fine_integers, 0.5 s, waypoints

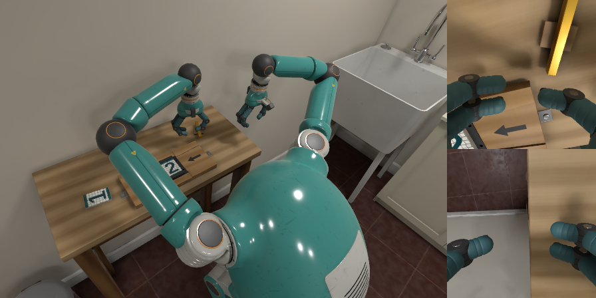R 355 -242 74, 0 -1 -100, 12 99 -1, 54, tips 0 -36 134, 12 35 135, -12 35 135. L 473 -36 54, -1 0 -100, -42 -91 1, 29, tips 0 24 129, 12 -22 131, -12 -22 130. Base. Camera -91 422 715, 46 -53 -71, -70 -71 8
35500,-24211,7387,1948,31319,-84,5435,0,-3621,13370,1152,3526,13493,-1152,3523,13498,47253,-3580,5426,30628,-6772,-91,2934,0,2403,12940,1152,-2235,13075,-1152,-2248,13030,0,0,0

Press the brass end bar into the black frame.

35490,-24224,7404,1947,31319,-68,5457,0,-3641,13370,1152,3529,13501,-1152,3526,13507,49861,-8844,3343,30235,-8418,-12,2702,0,2230,12970,1151,-2149,13084,-1152,-2193,13082,-2,-2,-1
